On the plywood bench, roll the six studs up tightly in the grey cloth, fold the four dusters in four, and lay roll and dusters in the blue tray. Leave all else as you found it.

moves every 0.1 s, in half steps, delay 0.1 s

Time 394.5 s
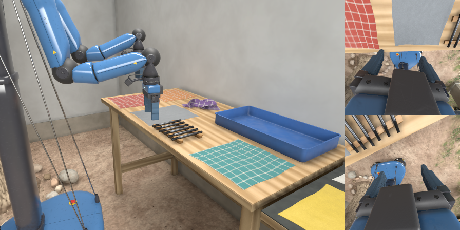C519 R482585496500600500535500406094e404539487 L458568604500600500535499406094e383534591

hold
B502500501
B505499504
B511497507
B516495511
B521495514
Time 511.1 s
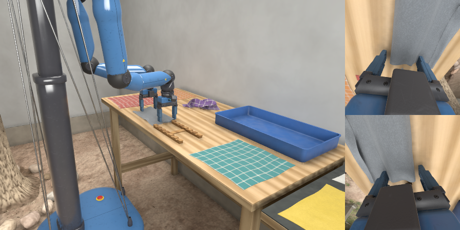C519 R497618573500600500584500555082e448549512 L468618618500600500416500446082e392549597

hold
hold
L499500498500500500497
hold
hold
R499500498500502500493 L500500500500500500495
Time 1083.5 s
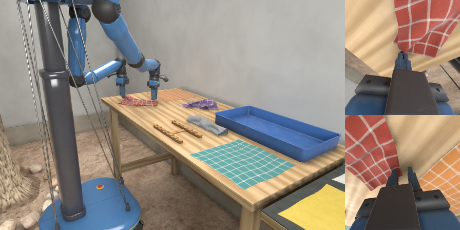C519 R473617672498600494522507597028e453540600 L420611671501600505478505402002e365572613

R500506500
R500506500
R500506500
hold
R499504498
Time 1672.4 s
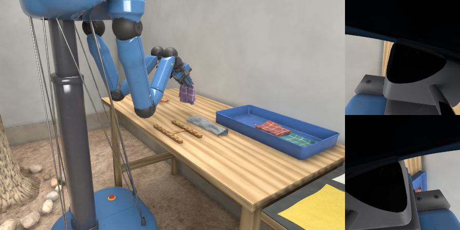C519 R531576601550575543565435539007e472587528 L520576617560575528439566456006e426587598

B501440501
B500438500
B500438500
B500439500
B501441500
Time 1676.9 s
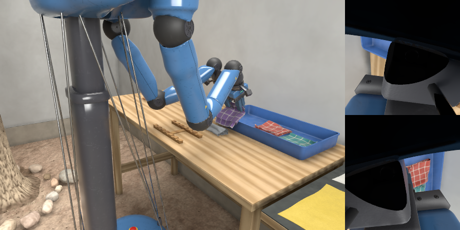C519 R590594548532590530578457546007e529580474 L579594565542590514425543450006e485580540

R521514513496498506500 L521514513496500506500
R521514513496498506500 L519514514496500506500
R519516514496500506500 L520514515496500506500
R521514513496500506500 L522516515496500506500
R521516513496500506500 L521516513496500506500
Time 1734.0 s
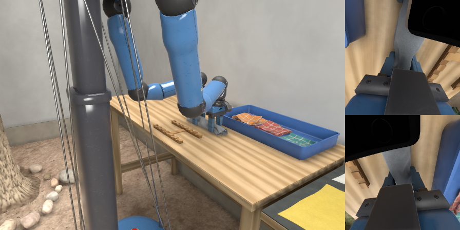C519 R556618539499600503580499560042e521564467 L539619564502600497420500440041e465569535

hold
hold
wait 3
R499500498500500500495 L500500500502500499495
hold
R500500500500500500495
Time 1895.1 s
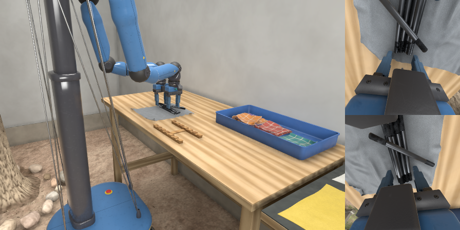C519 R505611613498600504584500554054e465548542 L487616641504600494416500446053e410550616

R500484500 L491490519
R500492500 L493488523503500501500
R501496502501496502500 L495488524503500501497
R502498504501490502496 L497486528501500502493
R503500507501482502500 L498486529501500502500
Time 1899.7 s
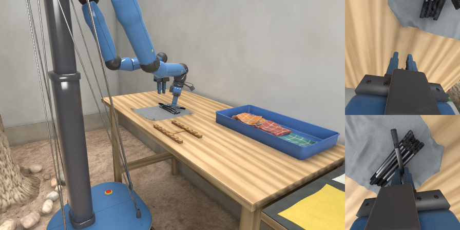C519 R506615625481598501505500600011e476540559 L486604665500600500416500446023e417548624

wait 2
R500494500
R500490500
R501488502
R503486501
R503482501
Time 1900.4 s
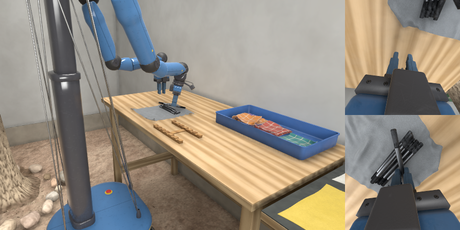C519 R506614626481598501505500600011e476540559 L486604665500600500416500446023e417548624

R500484500
R500488500
R500492500
R500494500500502500500
R500496500499506498500
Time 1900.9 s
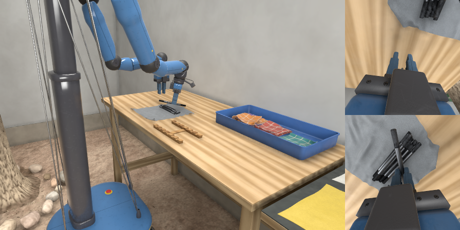C519 R507610626481598501506500600011e476540558 L486604665500600500416500446023e417548624

R498500496497512497500
R498500496497518497500
R498500495497522497500
R497502493496526495500
R497502493495530493500
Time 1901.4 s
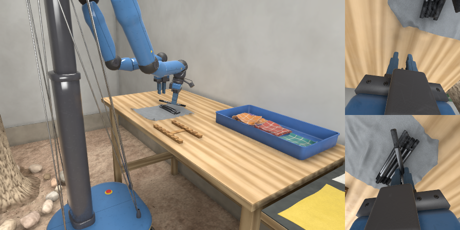C519 R506610625484599501521502598011e474541557 L486604665500600500416500446023e417548624

R497500493495532493500
R495500493495534493500
R494502492495536493500
R497502493497536493500
R497502493497536493500
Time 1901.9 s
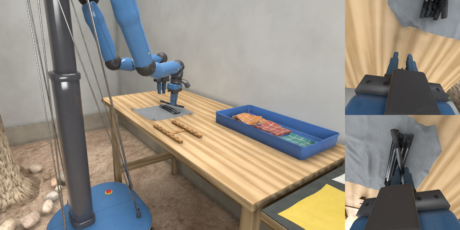C519 R505611623491600501552504585011e471543554 L486604665500600500416500446023e417548624

R497500493497536493500
R495500493497534493500
R495502493499532494500
R497502493499528494500
R498500495500524496500
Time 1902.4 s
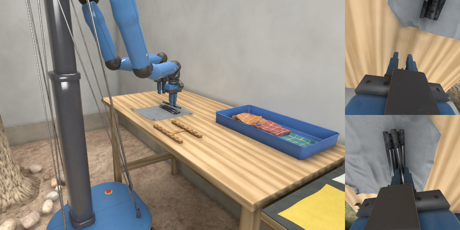C519 R504612621498600501577501564011e468545551 L486604665500600500416500446023e417548624

R498500496498520496500
R498500496499510498500
hold
R499500498500500500500
hold
hold
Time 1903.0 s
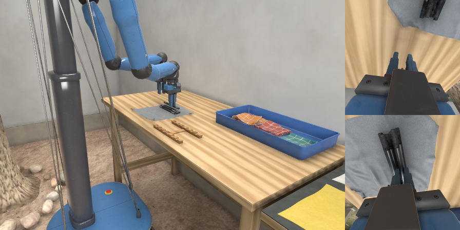C519 R504612620500600500584500554011e467546549 L486604665500600500416500446023e417548624

R500500500
R500504500
R500508500
R500508500
R500506500
R500506500
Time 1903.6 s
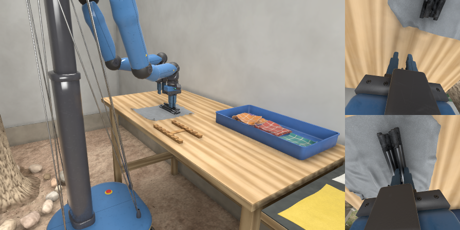C519 R504614620500600500584500555011e467546550 L486604665500600500416500446023e417548624

R499506498
R497504499
R498502501
R500502500
hold
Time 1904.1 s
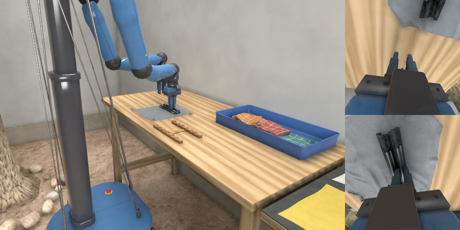C519 R504615620500600500584500555011e467545550 L486604665500600500416500446023e417548624

R500502500
R500502500
hold
hold
R499500498500502500508 L503500501
R499502498500502500510 L503500503
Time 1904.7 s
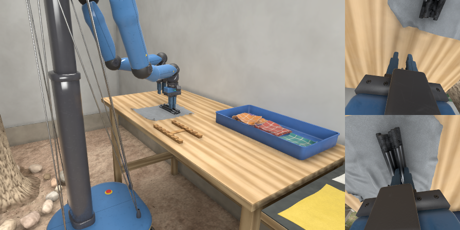C519 R504616620500600501584500555011e467545550 L486604665500600500416500446023e417548624

L506500504
R500502500498500501504 L506502504
L509502505
R500498500 L509502505
R499494498 L509502505
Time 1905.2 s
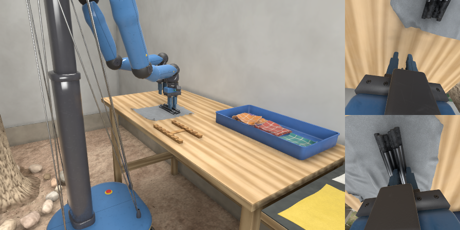C519 R504616620500600500584500554021e467545550 L488605666500600500416500446023e419547625

R500488500 L509500505
R500480500 L509502505
R500478500 L509504505
R500482500 L509502500
R500486500500500500503 L512502497
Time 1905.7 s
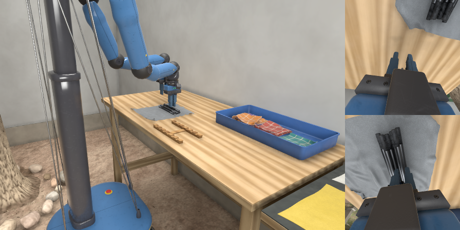C519 R504612620500600500584500554015e467546550 L490606668500600500416500446023e421546627

R504492498 L518504490
R510498498500500500505 L522506481500500500503
R517500499 L526508475499500503500
R525500498500500500506 L529506472
R531500497498502501500 L532506468498502501500
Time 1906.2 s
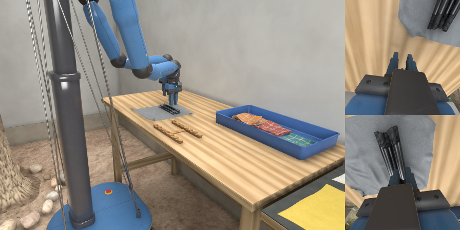C519 R506611620500600500584500554020e468545550 L495607664499600500416499446026e425545627

R536502497499502503500 L530508465498502501500
R540502498499502503500 L534508463
R541502495498502501504 L533508461499500503500
R541500495498500501500 L531508462
R541500495499502503500 L532506464498502501503
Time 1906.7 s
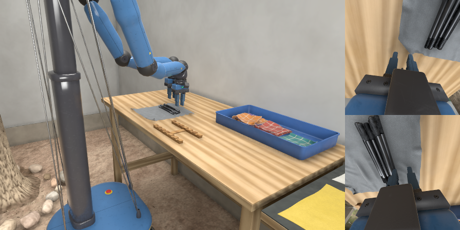C519 R516611619498600499585502553026e474543553 L504610654497600499416497446026e432542626

R538500497499502503500 L529506466498502501500
R536502497498502501503 L526506469498500501500
R530502498 L521504473
R525500498 L517502479
R512500497500500500500 L510502487
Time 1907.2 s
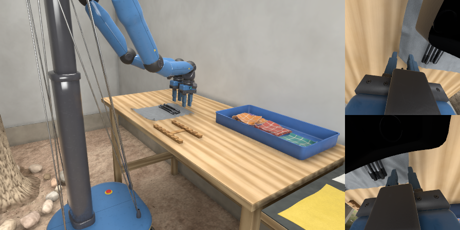C519 R527612618496600498586505552029e481539557 L512612646496600497415495447029e439538624

R504498498 L503500497500500500500
hold
hold
hold
hold
R494498496500500500504 L494496496500500500504
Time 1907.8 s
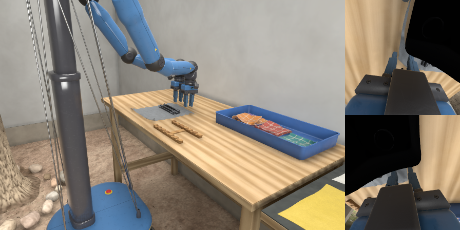C519 R528612618496600498586505552029e482538558 L513612644496600497415495447029e440538624

R488494492502500499511 L485492491501500497511
R482492488504500498500 L479492487500500496500
R476490484503500497519 L476492484500500496514
R473490483503500497500 L472490482500500496500
R473492483504500498507 L471492480501500497506
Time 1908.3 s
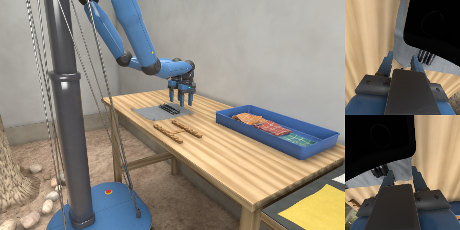C519 R524610615498600500586502552048e477542553 L509610641499600498415498447049e434542622

R473494483504500498500 L472494482501500497500
R474496485502500499505 L473496483501500497505
R474500485 L470500482
R470502487500498500505 L470502482500500500506
R467504490 L469504483
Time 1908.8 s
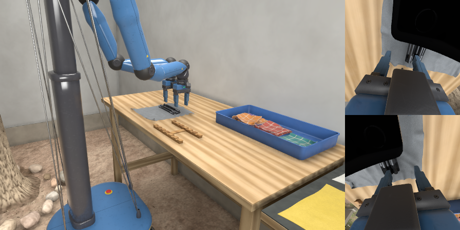C519 R516609611499600502586500552065e471546546 L500609636501600499415500447065e423547618

R464504492500498500504 L467504484500500500503
R464506494500498500500 L468506486
R467508495500498500500 L472508486500498500500
R477508497500498500500 L478508490
R486508497500498500500 L487508495
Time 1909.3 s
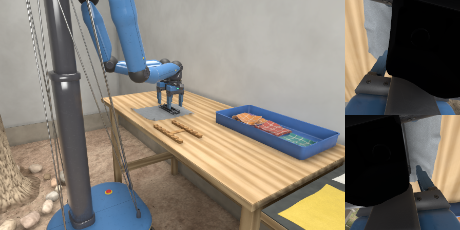C519 R507611609499600502584500554069e465549541 L492611632501600499416501446069e414549615

R494510501 L493510499
R498512501 L497512499498500501503
R498514501 L500516500
R500516500 L502518499
R500518500 L500518500
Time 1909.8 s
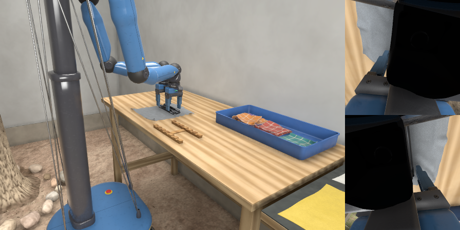C519 R506614609499600502584500554069e464549540 L491614632501600498416500446072e412550615

R500516500 L500516500
R500514500 L500514500
R500512500 L500510500
L500506500
hold
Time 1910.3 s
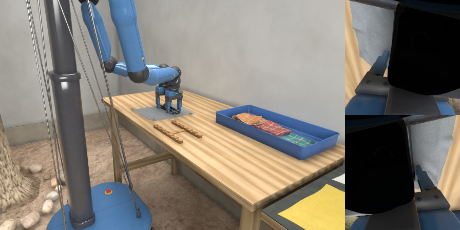C519 R506618609499600502584500554069e464549540 L491618632501600498416500446072e413550615

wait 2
R500500500500500500495 L500498500500500500492
R500500500500500500489 L501500502500500500486
R503500501
hold
L502498499
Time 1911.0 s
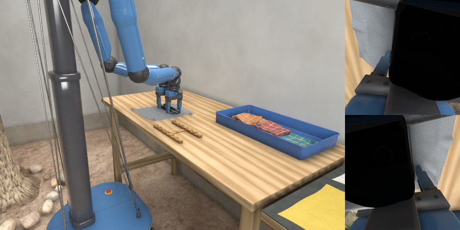C519 R506618609499600502584500554062e465549541 L491618632501600498416500446058e413550615

R500498500500500500495 L502498499500500500496
hold
R501498502500500500497 L501500502500500500496
R503500503
R503500503500500500496 L503500501500500500496
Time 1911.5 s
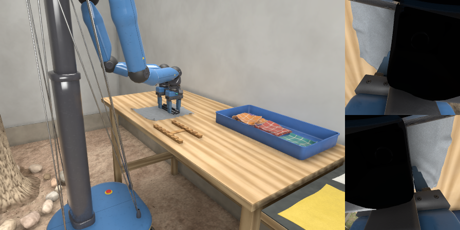C519 R506618609499600502584500554051e465549541 L492618632501600498416500446050e414550615

L503498503
R503500503 L503498503
hold
hold
hold
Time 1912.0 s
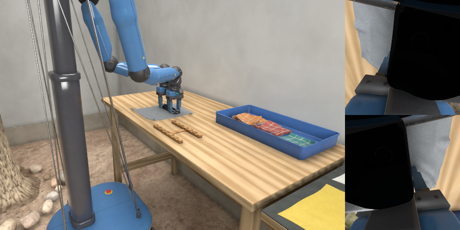C519 R507618610499600502584500554048e465548542 L492618632501600498416500446047e414549615

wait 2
R502498499500500500503 L500498500500500500503
R502496499 L500496500
R500492500 L500492500
R500488500 L500488500
R497488499500500500497 L499486498
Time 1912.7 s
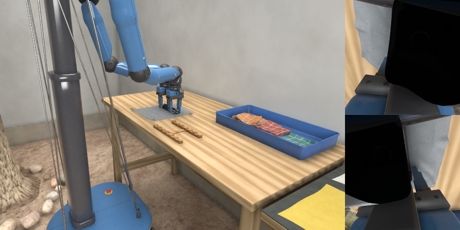C519 R507617610499600502584500554051e465548542 L492618633501600498416500446047e414549615

R497490497 L499486498
hold
R500498500 L500498500500500500497
R500500500500500500494 L500500500500500500491
R500498500
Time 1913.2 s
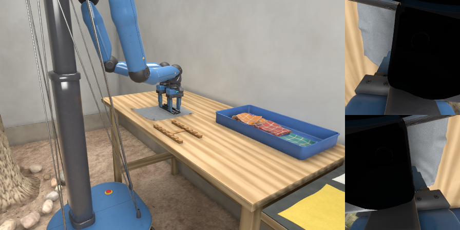C519 R507615609499600502584500554048e465548541 L492616632501600498416500446050e414549615

L497498499
hold
R500500500500500500494 L500498500500500500494
hold
R503500501500500500496 L501500502501500502496
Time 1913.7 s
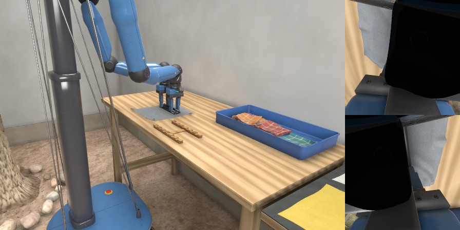C519 R507615609499600502584500554036e465548541 L492615632501600498416500446035e414550615

L503500501
R503498501500500500496 L503500503500500500496
R503498503 L503498503
R503498503500500500497 L503498503500500500497
L503500501
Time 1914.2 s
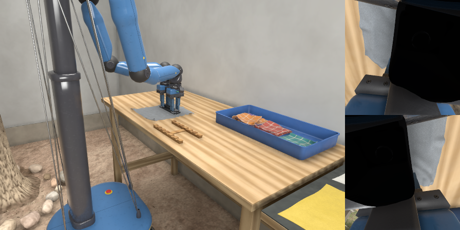C519 R508615610499600502584500554028e466548542 L493615633501600498416500446028e415549615

R503500501 L503500501
hold
hold
hold
R500498500500500500504 L499500498500500500504
hold
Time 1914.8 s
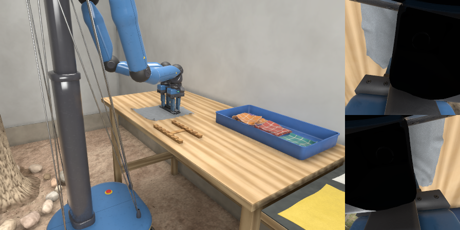C519 R508615610499600502584500554025e466548542 L494615633501600498416500446025e416549616

R500496500 L500496500
R501490502 L500490500
R501486502 L501486502
R503484501 L503484503
R508490503 L509488505
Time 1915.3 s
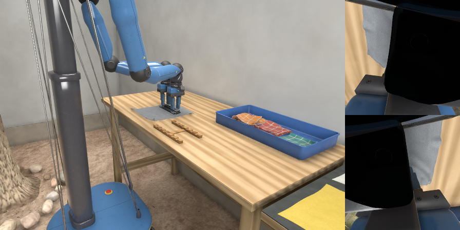C519 R508613611499600502584500554029e466548542 L494614633501600498416500446029e416549616

R516496506500502500500 L514494507
R524500509 L523500512
R533502512498504501500 L535502520
R541502515496504502500 L541504524501502502500
R544502516498504501500 L545502524
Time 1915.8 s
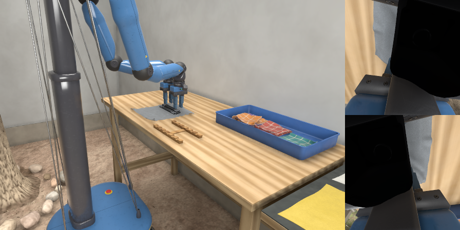C519 R514612612499600501585500553029e470546546 L499612636501600498416500446029e421547617

R544504516498506501500 L545502524499500503500
R541504515 L541504524
R536504513497504499500 L535504520501500502500
R526504508 L525506513
R516506506 L517508508
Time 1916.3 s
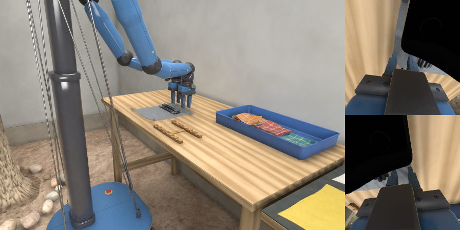C519 R525614617498600499587502549029e479540555 L510614643498600498416497446029e436540622

R508510503 L509512505
R503514501 L503514501
R501516502 L501514502
R501514502 L501512502
R500510500 L500510500
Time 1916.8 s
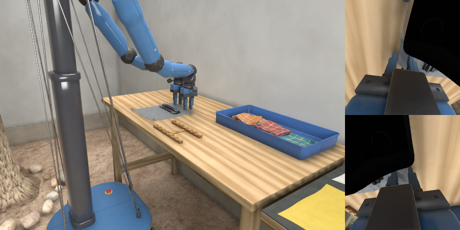C519 R528617618498600499587502549029e481538558 L513617644498600498416497446029e440538624

R500506500 L500508500
R500504500
R499502498500500500497 L499502498500500500497
R497500497 L497502497
R495500498499500503492 L494500496499500503492
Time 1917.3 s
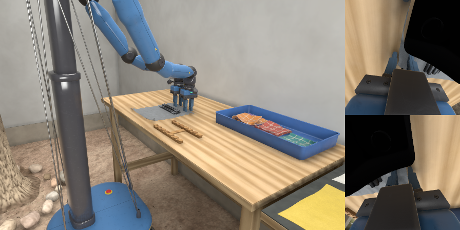C519 R528619618498600499587502549029e482538558 L513619644498600498416498446029e441537624

R495500498 L494500496
R497500497499500503494 L497502497499500503494
R496500495 L495500498
R497498497498500501496 L494500496498500501496
R494500496 L494502496
